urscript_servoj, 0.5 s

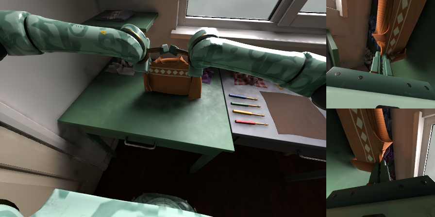R joints 101 21 -87 97 71 -97 17, 651 -52 990, 75 1 -66, 66 3 75, 3. L joints 118 34 -108 106 72 -77 15, 649 141 991, 75 -1 -66, -66 3 -75, 4. Torso joints 242. Base. Head 8 52. Camera 183 10 1268, 61 8 -79, 14 -99 0
servoj([1.7583, 0.3653, -1.5135, 1.6973, 1.2455, -1.7015, 0.2939]) # right
rq_move(247) # right
servoj([2.0603, 0.5973, -1.8923, 1.8423, 1.2616, -1.3395, 0.2573]) # left
rq_move(245) # left
set_torso([0.242])
set_base([0.000, 0.000, 0.0000])
set_head([0.1380, 0.9091])

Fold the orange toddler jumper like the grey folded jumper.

servoj([1.7049, 0.3953, -1.5590, 1.8330, 1.2016, -1.7654, 0.4305]) # right
rq_move(242) # right
servoj([2.0149, 0.6296, -1.9245, 1.9801, 1.1749, -1.4060, 0.4046]) # left
rq_move(241) # left
set_base([0.000, 0.000, 0.0001])
set_head([0.1385, 0.9067])
